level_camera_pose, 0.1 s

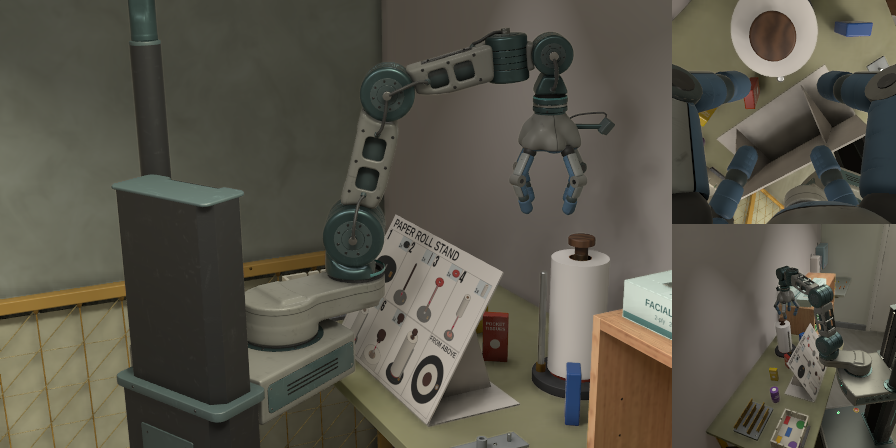R 369 451 1664, 1 100 0, -85 1 -52, 80, tips 0 -49 157, 49 0 157, 0 49 157, -49 0 157. Base. Camera 808, -1 28 96, 100 3 0
R592613666501600500415501448080t500500500i500500500m500500500r500500500 B500500500

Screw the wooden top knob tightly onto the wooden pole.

R591612666501600500419501441080t500501500
